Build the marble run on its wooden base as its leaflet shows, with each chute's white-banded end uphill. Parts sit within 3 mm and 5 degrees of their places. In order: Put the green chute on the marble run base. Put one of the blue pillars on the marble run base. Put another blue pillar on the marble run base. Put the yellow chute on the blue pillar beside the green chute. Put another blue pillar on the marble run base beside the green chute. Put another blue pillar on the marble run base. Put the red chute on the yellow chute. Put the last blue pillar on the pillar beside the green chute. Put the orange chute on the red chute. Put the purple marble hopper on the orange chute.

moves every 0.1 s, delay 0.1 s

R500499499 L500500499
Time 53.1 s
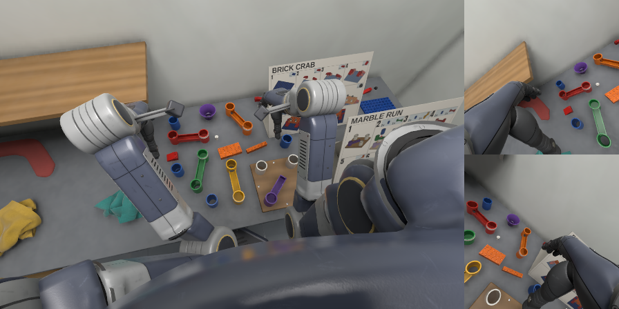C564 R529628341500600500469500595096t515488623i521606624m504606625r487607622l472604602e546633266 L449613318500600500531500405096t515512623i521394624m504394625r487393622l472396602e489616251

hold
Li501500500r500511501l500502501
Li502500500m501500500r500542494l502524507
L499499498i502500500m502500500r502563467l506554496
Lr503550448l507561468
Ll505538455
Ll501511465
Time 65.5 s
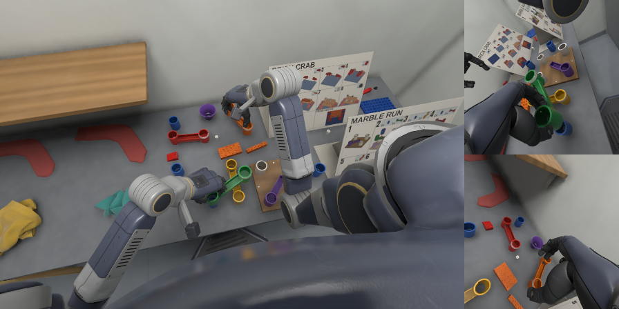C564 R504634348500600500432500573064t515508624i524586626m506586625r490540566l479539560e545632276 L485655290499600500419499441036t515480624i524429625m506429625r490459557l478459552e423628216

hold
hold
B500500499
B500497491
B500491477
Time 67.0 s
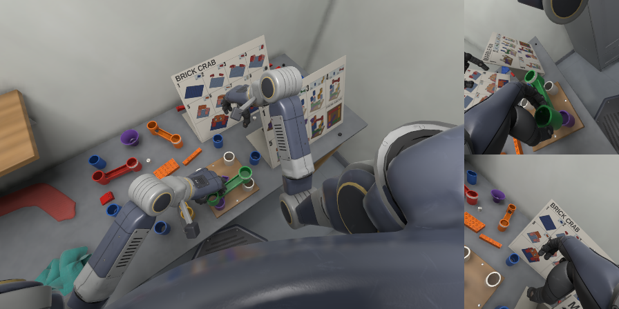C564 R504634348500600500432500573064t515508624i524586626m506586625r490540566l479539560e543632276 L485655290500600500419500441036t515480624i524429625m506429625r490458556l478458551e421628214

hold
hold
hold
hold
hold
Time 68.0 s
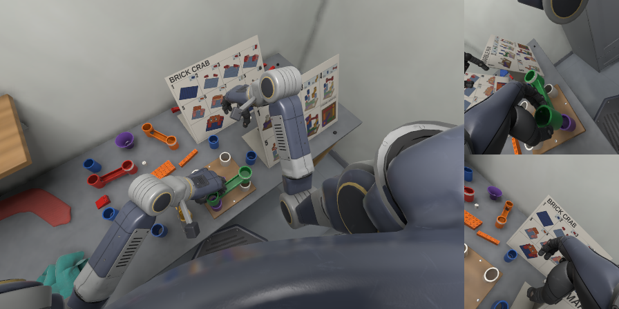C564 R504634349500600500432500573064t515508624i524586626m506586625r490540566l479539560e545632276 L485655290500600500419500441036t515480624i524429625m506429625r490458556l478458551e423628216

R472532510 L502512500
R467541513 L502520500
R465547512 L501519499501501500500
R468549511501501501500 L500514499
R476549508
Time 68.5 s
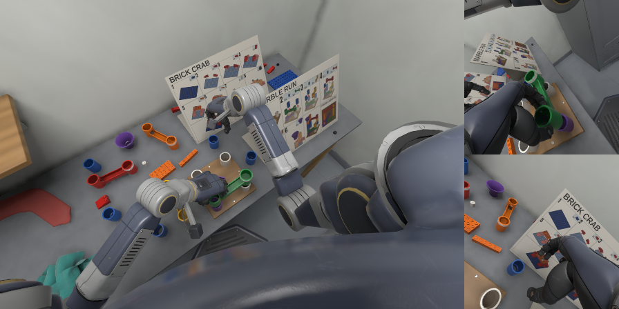C564 R487655355501600499432501573064t515508624i524586626m506586625r490540566l479539560e544632276 L486663290500600500419500442036t515480624i524429625m506429625r490458556l478458551e421627215

R484546505
R492536502 L501499499
R498524500
R500512499
hold
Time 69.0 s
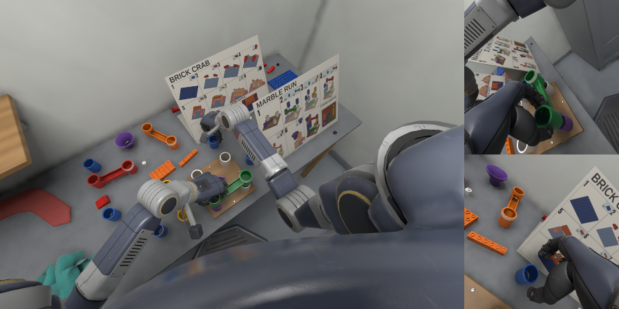C564 R481675357500600500433500574064t515508624i524586626m506586625r490540566l479539560e543632275 L486664290500600500419500442036t515480624i524429625m506429625r490458556l478458551e420627215

hold
hold
L502505500
L503510500501499499500
L502509500
L500505500501500500500
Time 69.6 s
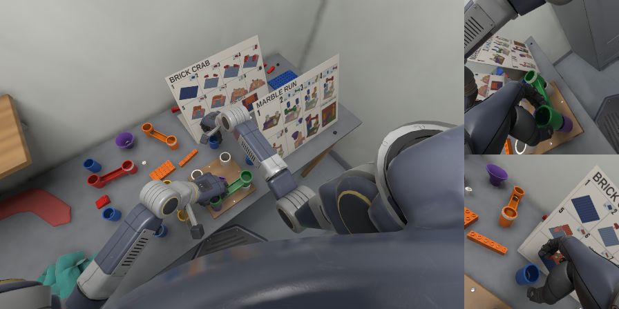C564 R481675357500600500433500574064t515508624i524586626m506586625r490540566l479539560e543632275 L487666291501600501419501442036t515480624i524429625m506429625r490458556l478458551e420627215

L500504499
L501505499
L501506499
L500505499
L500505499
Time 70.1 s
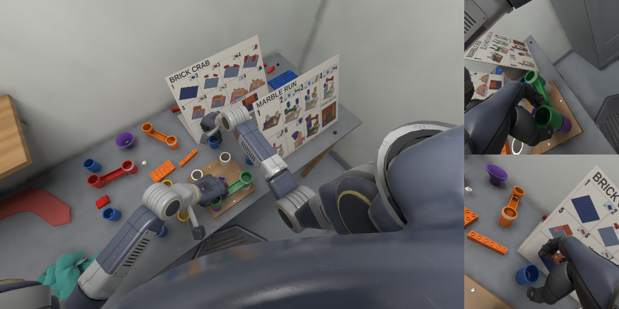C564 R481675357500600500433500574064t515508624i524586626m506586625r490540566l479539560e543632275 L487669291501600501419501442036t515480624i524429625m506429625r490458556l478458551e420626214

L500504499
L501502499
hold
Lt502487498i499506499r500499499
hold
R500501499t500504500i500496500m500496500 Lt502490498i500505499m500504498r500499500
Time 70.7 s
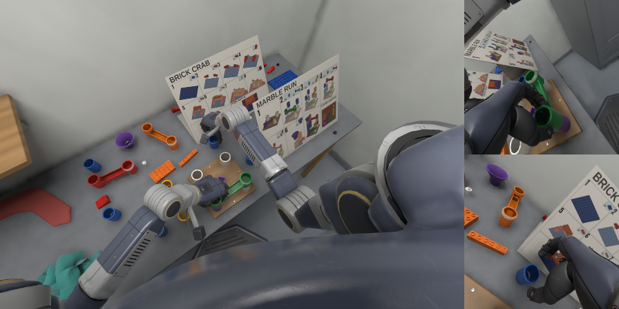C564 R481675357500600500433500574064t515508624i524586626m506586625r490540566l479539560e543632275 L487671291501600502419501442036t515480624i524429625m506429625r490457556l478458551e419626214

R500507500t500505500m500495500 Lt500497500i500502500m500501500r500501500
R501513500t500505500i500495500m500495500 L500500499t500501500i500499500m500499500
R501517500t500504500i500495500m500495500 L500499499t500502500i500498500m500498500
R501519500t500504500i500495500m500495500 L500497500t500503500i500497500m500497500
R500517499t500504500i500495500m500495500 L501487499t500504500i500496500m500496500
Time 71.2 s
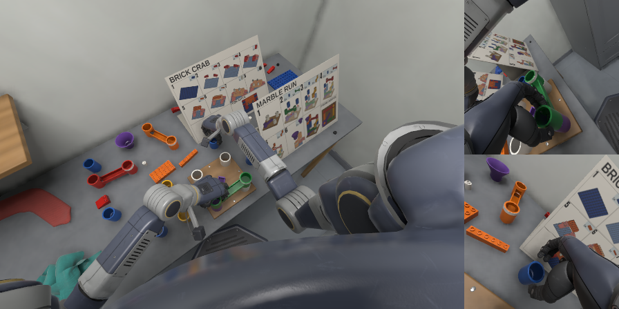C564 R481682357500600500433500574051t515513624i524579626m506580625r490540566l479539560e543632275 L487671291501600501419501442040t516482625i524427626m506427625r490458556l478458551e419626214

R500512499t500504500i500495500m500495500 L497477499t500511500i500488500m500488500r500502503l500501504e500500502
Rt500504500i500495500m500495500 L480476501t500509500i500488500m500488500r500501506l500501503
R500501499t500504500i500494500m500495500 L462480503r500501505l501502506
Rt500504500i500494500m500495500 L450487504m500497500
Rt500499500i500499500m500495500 L445493503r500499504l500500503e486490488
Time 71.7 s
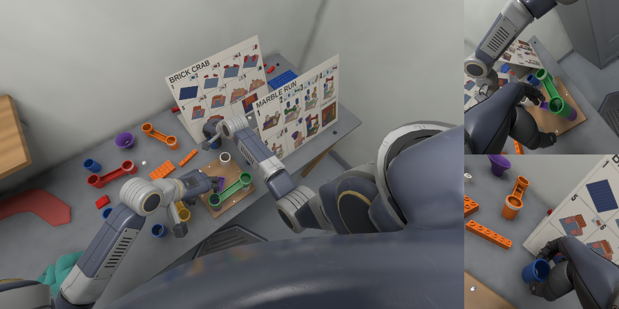C564 R481686357500600500433500574039t515518624i524572626m506572626r490540566l479539560e543632275 L475660292501600502419502442063t515492625i524414626m506414625r490460561l479460556e417625212

Rt500502500i500498500m500499500 L443496504499500501500l500500502e486490490
R501498499t501508499i500497499m500499499r500500498l500500499 L444498504r500500502e489491493
R501489499500501500500t501513498i499494499m500497499r500500497l501500497 L445499504r500500502e490492495
R500478496500502500500t501513497m500495498r500500497 L445500504r500501501l500500501e489493498
R494470483500505500500t501513498i499492498m500494498r500500497l501500497 L450502503
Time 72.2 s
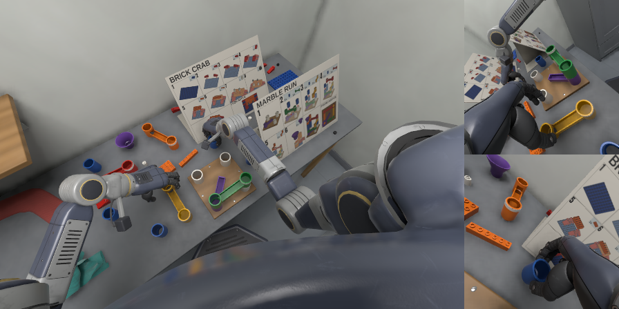C564 R481684357500600500433500574037t515519624i524571626m506571625r490540565l479539559e543632274 L447659294500600501419501442064t515493625i524414626m506414625r490459565l479461559e410620207

R489467468500507500500r500500497l501500497 L458504503
R487471458500508500500m500494498r500500497 L472507501
R485477454500508500500r500500497l500500498 L485509500
R484482451500508500500 L495506500
R484486451500508500500m500495499r500501497l500500498
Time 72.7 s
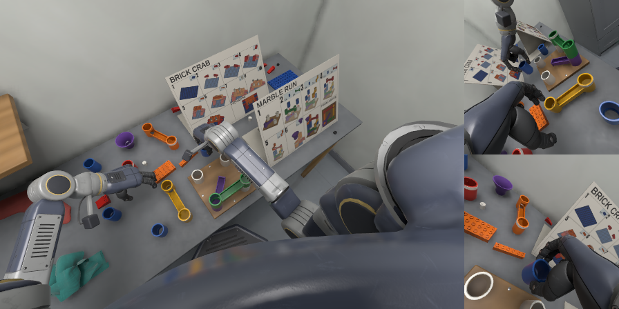C564 R474668337500600501444499583036t515519624i524570625m506570625r490540560l479539554e546633266 L427662296500600501419501442064t515493625i524414626m506414625r490460566l478461560e407617207

R486491456500508500500
R488495462499507500500
R492501474499504500500r499501498l500501499
R496506486500502500500
R499506494 L501499500499500500500
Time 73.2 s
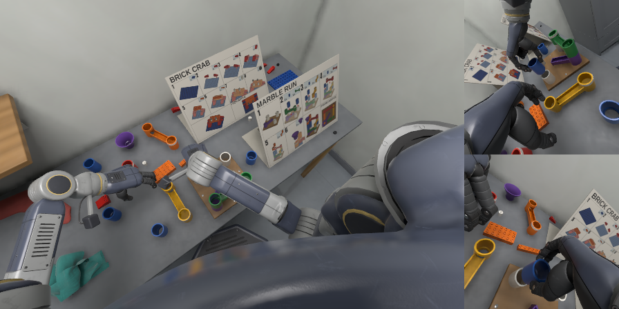C564 R468666318500600501454500589036t515519624i524570625m506570625r490541557l479540552e550633262 L427662296500600501419500442064t515493625i524414626m506414625r490460566l478461560e407617207

R500502498i499493499r500502499l500501499
hold
hold
hold
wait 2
L502499499
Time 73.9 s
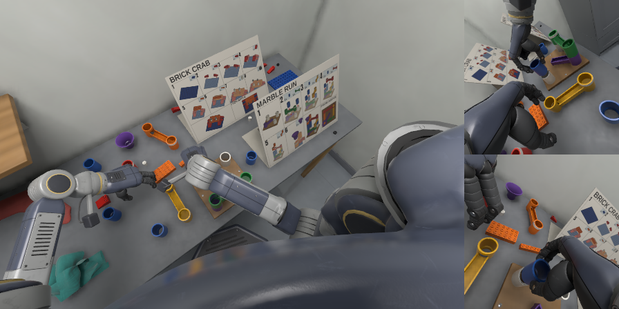C564 R467667317500600500454500589036t515519624i524571626m506570625r490543556l478541551e550633262 L427662296500600500419500442064t515493625i524414626m506414625r490460566l478461560e406617207

hold
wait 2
R502502500500500502500
R502505501499500503500
R502506501
R501506500
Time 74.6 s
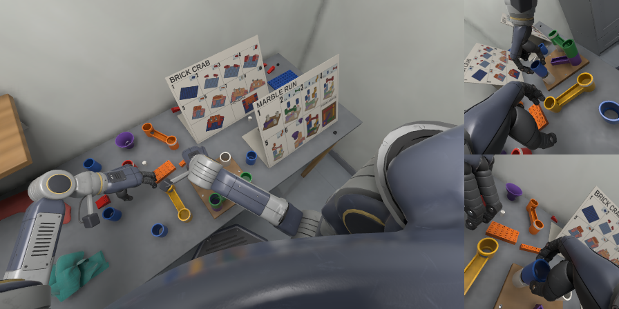C564 R467668317498600500454499589036t515519624i524571626m506570625r490543556l478541551e550633260 L427662296500600500419500442064t515493625i524414626m506414625r490460566l478461560e406617207

R501507500
R501507499
R501506499
R501504499
R501502500
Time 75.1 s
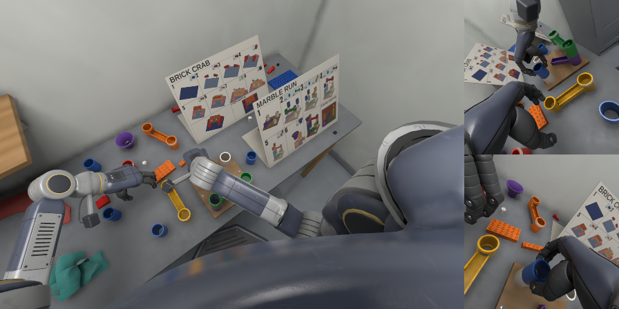C564 R467672318498600499454499589036t515519624i524571626m506570625r490543556l478541551e551633260 L427662296500600500419500442064t515493625i524414626m506414625r490460566l478461560e406617207

hold
hold
hold
R501499499t500507499i500496499m500497499
Rt500499500i500499500m500499500
R501498499t500499500i500502500m500502500
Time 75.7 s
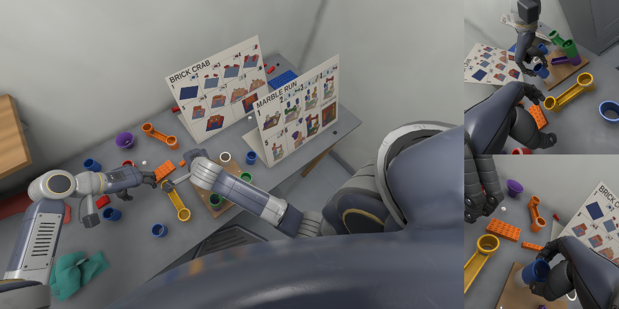C564 R467672318498600499454499589036t515519624i524571626m506570625r490543556l478541551e551633260 L427662296500600500419500442064t515493625i524414626m506414625r490460566l478461560e406617207

R501496499t500498500i500503500m500503500
R501485499t500497500i500504500m500504500
R501472500t500493500i500509500m500509500r500499502l500499502
R506461502t500496500i500507500r500496503l500498505
R513454505t500499500r500499505 L503498500
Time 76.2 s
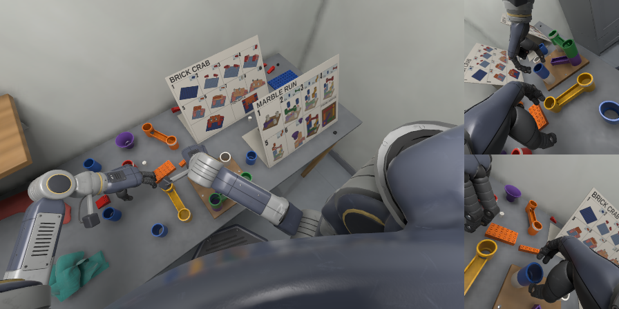C564 R468664318497600500454499589050t515513625i524578626m506578626r490542557l478540552e550633261 L427662296500600500419500442064t515493625i524414626m506414625r490460566l478461560e406617207

R521454509m500501500r500499503 L510492503500496500500
R526457513500500499500r500501505l501500502 L519485508500490500500
R532460515 L532486513500485501500
R535463516l501500502 L542490518500482501500
R537467518r500500502 L546494520501482500500
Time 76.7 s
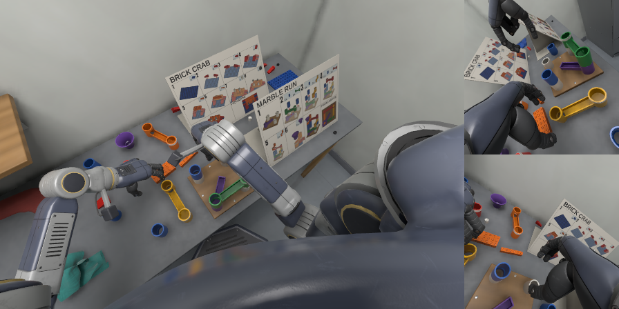C564 R481640324498600500454499589053t515513625i524581626m506580626r490541564l479539557e547633264 L438657300500600499430499429064t515493625i524414626m506414625r490460566l478461560e410620209

R538469519l500500502 L547497520501481500500
R539470519 L547500520500481500500e544521517
R540471519500500499500r500499501 L547500520500481500500e551519518
R541472519 L546501520500481500500e551514517
R541473519 L545502520501481501500e548509517
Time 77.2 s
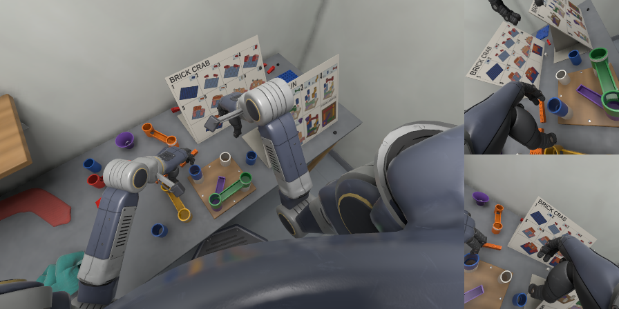C564 R500625334498600500454500589052t515513625i524581626m506580626r490541565l478539559e544632272 L461657311500600500456500410064t515493625i524414626m506414625r490460566l478461560e430630218

R541474520 L544504520501481501500
R539476519500501499500 L543504520500481501500
R532480516e506490530 L537504516500485500500
R525484513501500500500e523491525 L528503511501488500500
R522487511e539490522 L523504509501489500500
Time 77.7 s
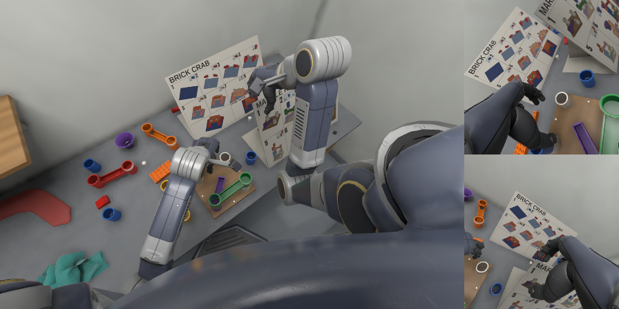C564 R522611345499600500455500589052t515513625i524581626m506580626r490540566l478539559e543628288 L485659322500600499490499400064t515493625i524414626m506414625r490460566l478461560e454633227

R525486510500500499500e544487521 L526505511500488500500
R531483514e545482520 L535507515500485500500
R533483515e540482516 L542509518500483501500
R525489511e529487508 L544512519501482501500
R514495506e517493502 L542515518501481500500
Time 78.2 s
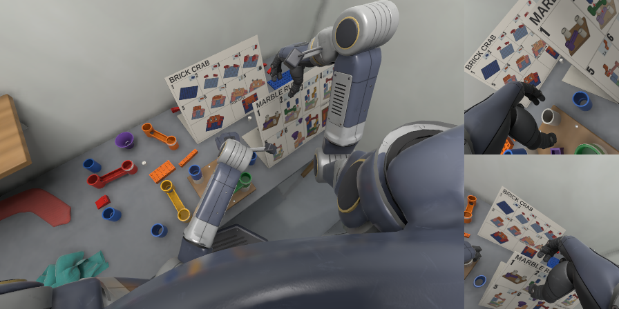C564 R537603353500600500454500589052t515513625i524581626m506580626r490540566l478539559e565620299 L504663331500600499518499402064t515493625i524414626m506414625r490460566l478461560e474628233

Re508497500 L537519516501482500500
R499498499 L528522512501484500500
L516522506501489500500
L506517502500494500500
L501508499500497499500
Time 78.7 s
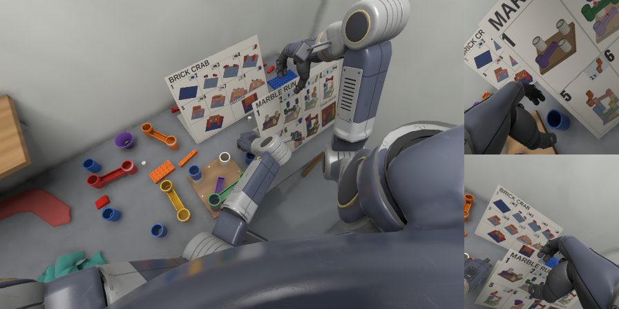C564 R539602354500600500454500589052t515513625i524581626m506580626r490540566l478539559e569618300 L519674338499600500544500410064t515493625i524414626m506414625r490460566l478461560e490617245

hold
L499500498
hold
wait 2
L498500499
R498499498
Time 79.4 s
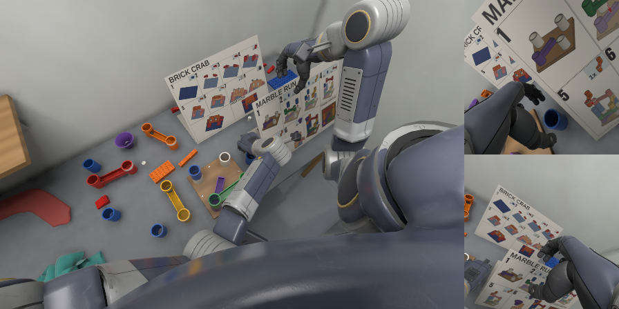C564 R539602354500600500454500589052t515513625i524581626m506580626r490540566l478539559e569618300 L520675338500600500546500411064t515493625i524414626m506414625r490460566l478461560e490616246

L498499498
hold
hold
L500507500t500498500i500502500m500503500
L500515500t500496500i500504500m500505500
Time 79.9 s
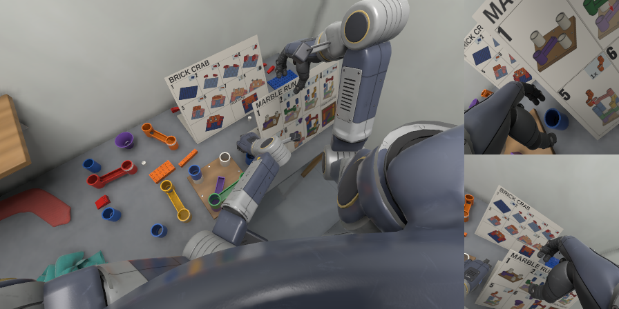C564 R539602354500600500454500589052t515513625i524581626m506580626r490540566l478539559e569618300 L519675338500600500546500411064t515493625i524414626m506414625r490460566l478461560e490617246

L500518500t500496500m500505500
L500519499t500496500i500504500m500505500
L499516499t499496500i500505500m500505500
L499511499t499496500i500505500m500505500
L500505499t500496500i500505500m500505500
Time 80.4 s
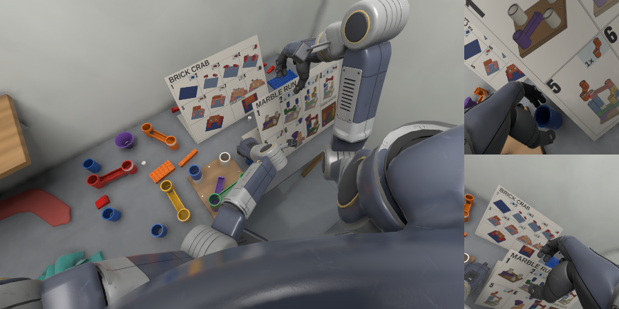C564 R539602354500600500454500589052t515513625i524581626m506580626r490540566l478539559e569618300 L519685338500600500546500411051t515487625i524421626m506422625r490460566l478461560e489616249

L500501498t500496500i500506500m500505500
Lt500496500i500506500m500505500
Lt500496500i500506500m500505500
Lt500495500i500506500m500505500
L499497499500501500500t500500499i500504500m500501500
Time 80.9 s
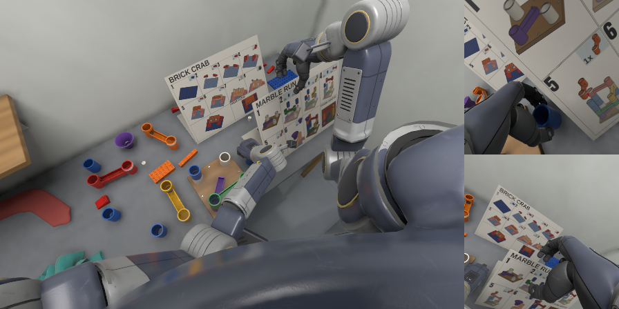C564 R539602354500600500454500589052t515513625i524581626m506580626r490540566l478539559e569618300 L519686338500600500546500411039t515483625i524429626m506429626r490460566l478461560e489616250

L499485499500503500500t500495499i499502499m500502499
L497472499500506500500t501490498i499504498m500503498r500499498l501500498
L488461498500512500500i499503499m500503499r500500497
L479455497500517500500i499504499l501500497
L467459496500518500500t501491499m500504499r500500497
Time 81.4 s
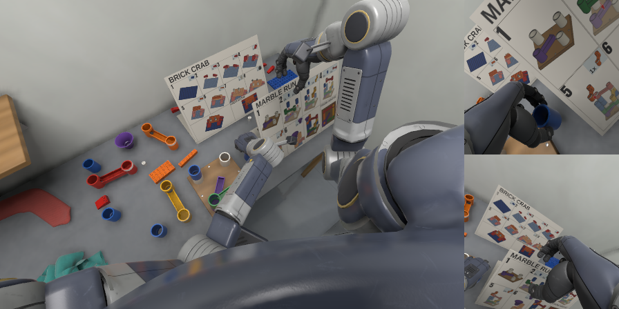C564 R539602354500600500454500589052t515513625i524581626m506580626r490540566l478539559e569618300 L516673338500600500533500406037t515482624i524430625m506429625r490460563l479461558e487619244

L459468495500519500500t501490499i499506499m500505499r500500497l500500498
L454483495500519500500t501489499r500500497l500500498
L456496496500517500500t501488498m500506498r500500497l500500498
L471508497500513500500l500499498
L487515498500508500500r500499497l500499498
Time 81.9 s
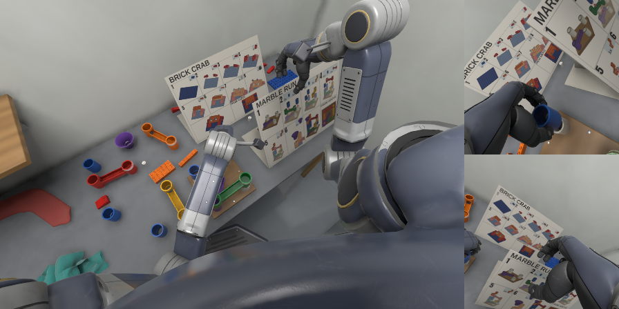C564 R539602354500600500454500589052t515513625i524581626m506580626r490540566l478539559e570618300 L495663336500600500500500400036t515481624i524430625m506430625r491460559l479460554e473628237

L496511498t500490499m500504499l500499498
L499504498501501500500t500492499i500505499l500499498
L500500499r499499499
L500499499500500500500i500504499
Lr499498500
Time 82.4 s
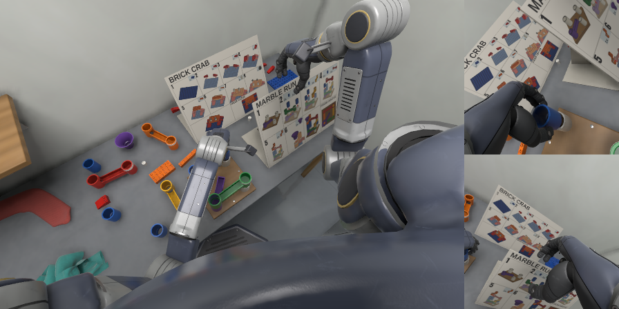C564 R539602354500600500454500589052t515513625i524581626m506580626r490540566l478539559e569618300 L493667336500600500495500400037t515482624i524430625m506430625r490459557l478459552e468629236

hold
hold
L500501500501500501500
L500503501502500502500
L500504500
L500505499
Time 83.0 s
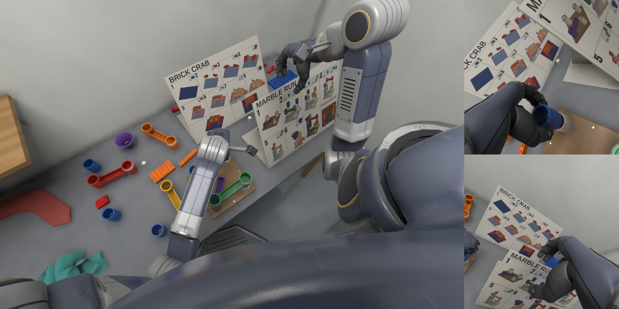C564 R539602354500600500454500589052t515513625i524581626m506580626r490540566l478539559e569618300 L493667336498600501495501400037t515482624i524430625m506430625r490457557l478459551e469629236

L500505499
L499505499
L499505499
L499505499
L499504499
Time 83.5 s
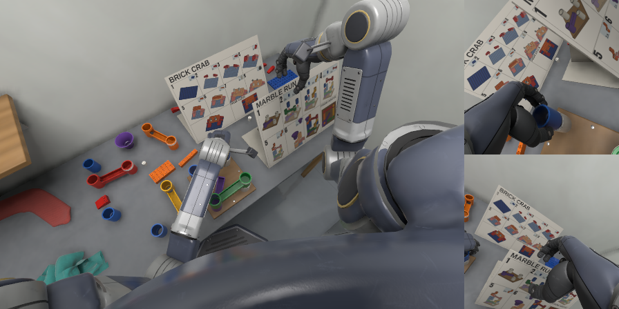C564 R539602354500600500454500589052t515513625i524581626m506580626r490540566l478539559e569618300 L493670336498600501495501400037t515482624i524430625m506430625r490457557l478459551e468630235

L500504499
hold
hold
hold
L499499498t500496500i500502500m500502500
Lt500501500i500501500m500501500
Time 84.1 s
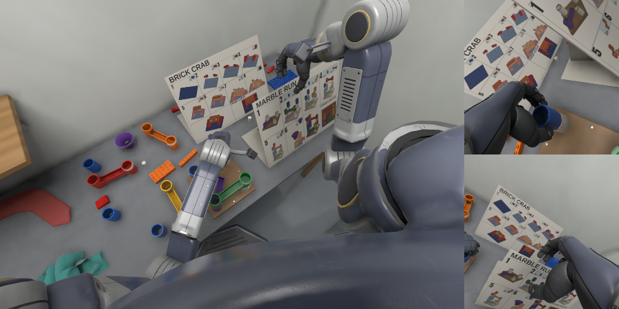C564 R539602354500600500454500589052t515513625i524581626m506580626r490540566l478539559e569618300 L493672336498600501495501400037t515482624i524430625m506430625r490457557l478459551e468630235

L499498499t500501500i500498500m500499500
L500495499t500502500i500497500m500497500
L499484499t500503500i500496500m500495500
L496474497500499500500t500507500i500491500m500490500r500500502l500501502
L481472490500494500500t500510500i500487500m500487500r500502503l500501504e498501495
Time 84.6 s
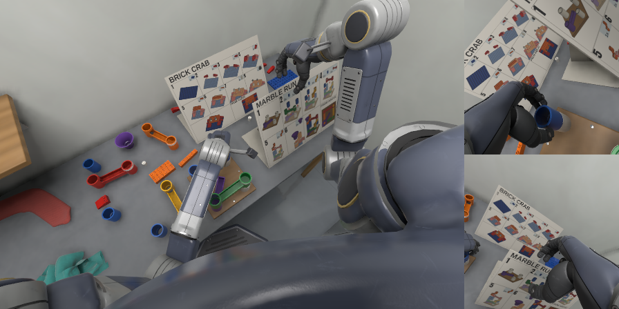C564 R539602354500600500454500589052t515513625i524581626m506580626r490540566l478539559e569618300 L493669336498600502495501400043t515484625i524427625m506426626r490457557l478459551e468630235

L465476483500490500500t500507500i499489500r500501503l500501503e488504488
L455482478500489500500t500503500r500502504l501502503
L452488477500489500500r500502504l501502503
L452492477500489500500l501501503
R498500498500501500500 L452493477499488500500r500500502
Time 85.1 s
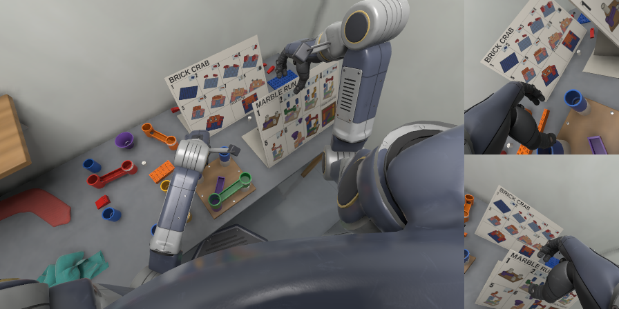C564 R539602354500600500454500589052t515513625i524581626m506580626r490540566l478539559e569618300 L475658328498600502511502401064t515493625i524414626m507414626r490460562l478461556e458632229

R490505492500504500500e501503495 L452494477499488500500r500500502l500500501
R479510485500508499500e498507490 L452495477500489500500l500500501
R469514478500512500500e488511487 L451496477500489500500r500500502
R461517473500515500500 L450497476499488500500l501499501
R459520472500516500500 L451498476499488500500e467491479
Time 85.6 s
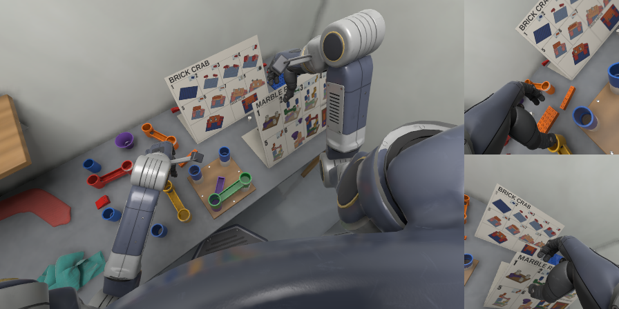C564 R531606348500600500465500594052t515513625i524581626m506580626r490540566l478539559e567621296 L449655316498600501533502406064t515493625i524414626m507414626r490460565l478462559e437632219

R461519474500515500500 L455498478500489500500e471489479
R472514480500511500500 L467498484500492500500e482492484
R484509487500507500500e487506493 L480499490500495500500
R489506492500505500500 L486499493500496500500
R488504493501504501500e480507489 L486499493500497500500
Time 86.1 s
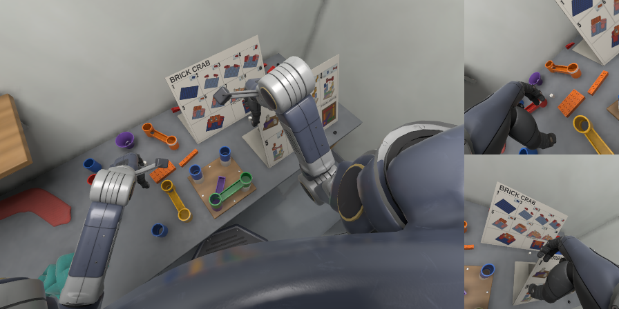C564 R514615337500600500488500599052t515513625i524581626m506580626r490540566l478539559e558627290 L429654306499600500549501413064t515493625i523414626m507414626r490460566l479461559e425627210

R488505492500504500500e469510479 L486499492500497500500
R489507490499504499500e474508479 L486499492500497500500
R486509488500506500500e483505483 L482499491500496500500
R480512485500509500500e483505483 L475499487500494500500
R475514482500510500500e481504481 L470499485500492500500
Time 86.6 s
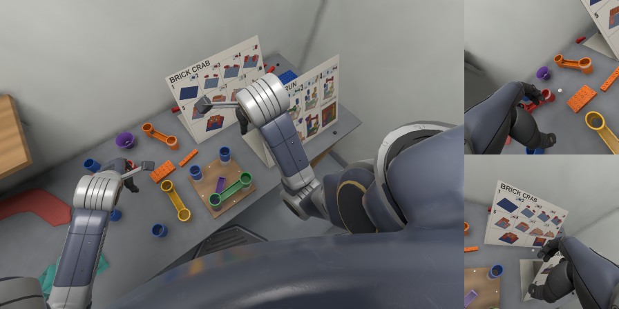C564 R507619333500600500497500600052t515513625i524581626m506580626r490540566l478539559e546630282 L420654302499600500554501416064t515493625i523414626m507414626r490460566l479461559e423625205

R473515481500510500500e481503480 L467500484500492500500
R472516481500510500500e482502480 L467500483500492500500
R473516481500511500500e482501481 L467500483500492500500
R472516480500511500500e481500481 L466500483500492500500
R470518479500511500500e480498480 L464500483500491500500
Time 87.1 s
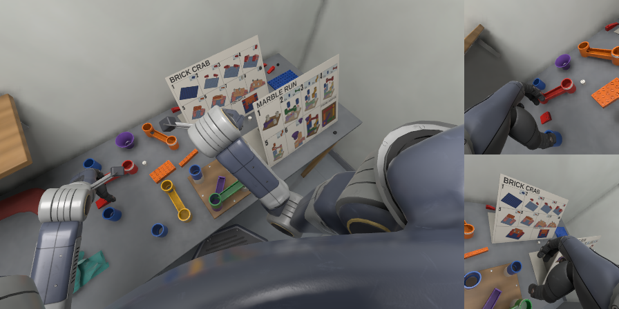C564 R493627323500600500518500598052t515513625i524581626m506580626r490540566l478539559e536632271 L402654294499600500566500425064t515493625i523414626m507414626r490460566l479461559e421621197

R469520478500512500500e480497479 L462500482500491500500
R467523476500514500500e478495479 L458501480500490501500
R464525474500515501500e476493480 L455502477500489501500
R463527474500515501500e475492482 L453503477500488500500
R465529475500515500500e475490486 L454505478500488500500
